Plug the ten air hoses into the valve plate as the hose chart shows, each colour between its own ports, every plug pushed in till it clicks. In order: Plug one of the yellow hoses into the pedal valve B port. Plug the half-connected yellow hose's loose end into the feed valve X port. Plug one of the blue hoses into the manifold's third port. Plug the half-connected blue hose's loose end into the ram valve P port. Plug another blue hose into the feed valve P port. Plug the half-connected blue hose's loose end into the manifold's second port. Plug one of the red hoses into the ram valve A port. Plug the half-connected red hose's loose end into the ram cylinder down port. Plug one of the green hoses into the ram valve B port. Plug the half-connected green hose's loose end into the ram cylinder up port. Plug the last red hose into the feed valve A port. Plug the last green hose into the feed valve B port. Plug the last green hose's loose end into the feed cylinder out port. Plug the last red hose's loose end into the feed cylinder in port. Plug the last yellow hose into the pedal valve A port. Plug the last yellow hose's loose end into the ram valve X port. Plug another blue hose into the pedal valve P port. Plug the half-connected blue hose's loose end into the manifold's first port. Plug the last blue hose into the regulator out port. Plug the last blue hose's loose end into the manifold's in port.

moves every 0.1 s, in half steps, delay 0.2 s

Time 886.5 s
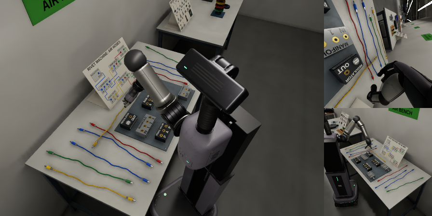C549 R465739467455585528450502413015t514520591i514559591m505537563r491534555e481640437

R513510501509504517500
hold
hold
hold
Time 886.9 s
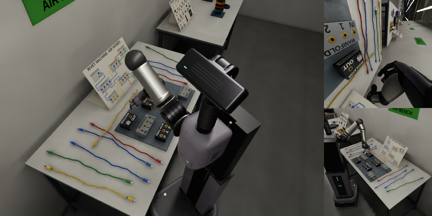C549 R470741468442573536447499415015t514520591i514559591m505537563r491534555e480645443

hold
hold
hold
R500496496
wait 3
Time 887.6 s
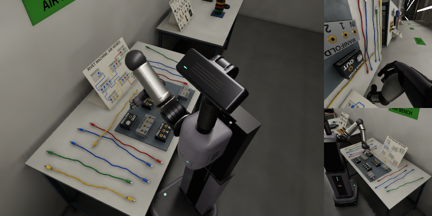C549 R470741468442573536447499415015t514520591i514559591m505537563r491534555e480645443

hold
R502500485502486497500e483508490
R504502470506470494500e468516479
R503508455509452492500e454528468
R502512448511440493500e456528468
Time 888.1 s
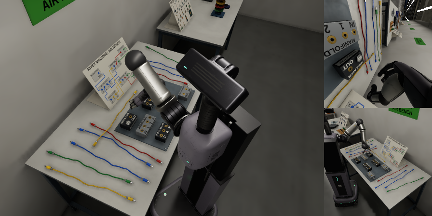C549 R470741466441573534450500414015t514520591i514559591m505537563r491534555e478646441

R499512446510432494500
R497510450511428497500
R495506453511428502500
R494504459510426506500
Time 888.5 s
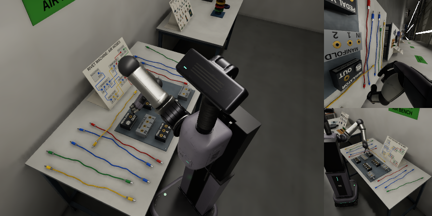C549 R469743457434574515487508401015t514520591i514559591m505537563r491534555e472649436

R492500463509426508500
R489498468507426508500
R488494472504426509500
R488492477500426507500
